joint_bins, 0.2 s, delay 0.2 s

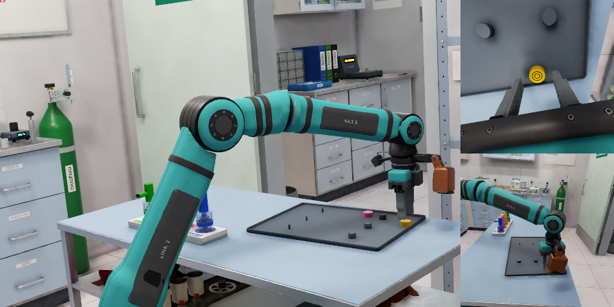R joints 23 26 78 0 76 62, 840 -328 42, 0 0 -100, 100 9 0, 48. Camera -708 -1081 530, 74 65 -17, 64 -76 -8

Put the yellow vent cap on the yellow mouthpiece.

128 128 128 128 128 128 110
